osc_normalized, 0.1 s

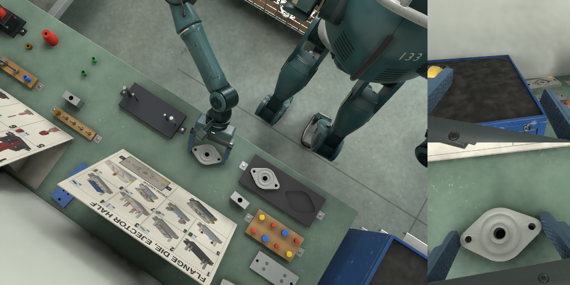R 495 -225 824, 62 13 -78, 19 -98 -1, 100. L 345 421 1116, 99 -13 -7, -15 -96 -25, 110. Base. Camera 620 -114 1902, -15 -10 -98, -55 84 0

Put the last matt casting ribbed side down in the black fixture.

[0.000, 0.000, 0.000, 0.000, 0.000, 0.000, -0.63, 0.000, 0.000, 0.000, 0.000, 0.000, 0.000, -1.00, 0.000, 0.000, 0.000]
